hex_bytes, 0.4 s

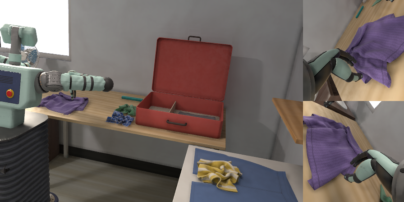R -512 638 1899, 1 100 0, -11 0 99, 33, tips 13 17 104, 18 62 106, 4 63 105. L -784 637 1998, 0 100 0, -63 0 -78, 34, tips 13 -17 104, 18 -63 105, 3 -63 105. Base. Camera 748, 2 31 95, 100 -8 0

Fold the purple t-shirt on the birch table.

95E6869DE7FE81194F9398007EE8077FF80C7FA8008008008F08F79D780480073797380280E80180080080080080E802800800800
